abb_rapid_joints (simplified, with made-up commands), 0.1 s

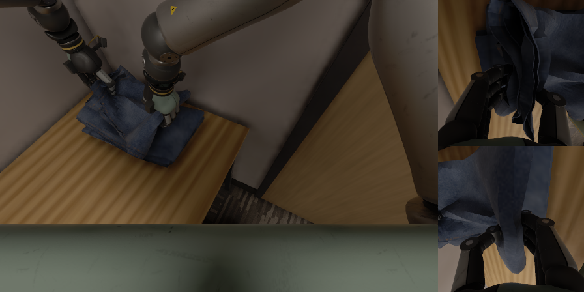R joints 119 -11 -124 91 -36 15 -44, 504 184 946, 15 28 -95, -44 -84 -32, 10, tips 0 -17 142, 23 6 145, 0 11 146, -23 9 145. L joints 119 37 -144 74 -59 37 -172, 611 382 950, -5 -9 -99, -46 -88 11, 15, tips 0 26 144, 23 -3 146, 0 -7 146, -23 -2 146. Torso joints 719. Base. Head 0 60. Camera 123 3 1428, 49 0 -87, 0 -100 0
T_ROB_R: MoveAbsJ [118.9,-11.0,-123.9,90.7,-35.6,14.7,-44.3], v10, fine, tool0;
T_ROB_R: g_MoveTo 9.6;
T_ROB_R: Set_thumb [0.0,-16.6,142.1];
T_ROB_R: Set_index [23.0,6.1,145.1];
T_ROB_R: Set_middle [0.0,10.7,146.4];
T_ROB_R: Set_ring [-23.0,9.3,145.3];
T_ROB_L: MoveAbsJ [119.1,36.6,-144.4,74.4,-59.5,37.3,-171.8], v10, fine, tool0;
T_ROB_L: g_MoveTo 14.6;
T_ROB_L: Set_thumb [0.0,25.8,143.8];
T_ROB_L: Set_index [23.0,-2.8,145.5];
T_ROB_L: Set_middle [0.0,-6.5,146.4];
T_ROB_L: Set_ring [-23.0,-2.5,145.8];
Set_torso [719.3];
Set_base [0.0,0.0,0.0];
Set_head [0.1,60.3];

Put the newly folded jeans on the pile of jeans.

T_ROB_R: MoveAbsJ [118.5,-10.9,-124.1,90.3,-35.5,14.7,-44.6], v20, fine, tool0;
T_ROB_R: g_MoveTo 0.0;
T_ROB_R: Set_thumb [0.0,8.7,128.8];
T_ROB_R: Set_index [23.0,-7.0,137.9];
T_ROB_R: Set_middle [0.0,-8.4,138.0];
T_ROB_R: Set_ring [-23.0,-4.4,138.8];
T_ROB_L: MoveAbsJ [118.5,36.0,-144.6,73.4,-59.3,37.7,-172.2], v40, fine, tool0;
T_ROB_L: g_MoveTo 0.4;
T_ROB_L: Set_thumb [0.0,-5.1,129.7];
T_ROB_L: Set_index [23.0,12.9,137.3];
T_ROB_L: Set_middle [0.0,12.2,137.3];
T_ROB_L: Set_ring [-23.0,12.5,136.8];
